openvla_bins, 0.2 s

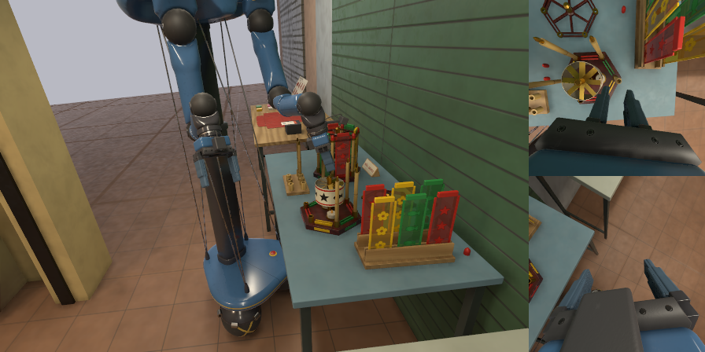R -122 12 829, 25 96 -9, -76 13 -63, 94. L 226 -37 1008, 38 86 34, -16 42 -89, 28. Base. Camera 1447, -9 -90 -42

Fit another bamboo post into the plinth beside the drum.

128 128 128 128 128 128 255 125 119 148 122 105 124 76 128 128 128
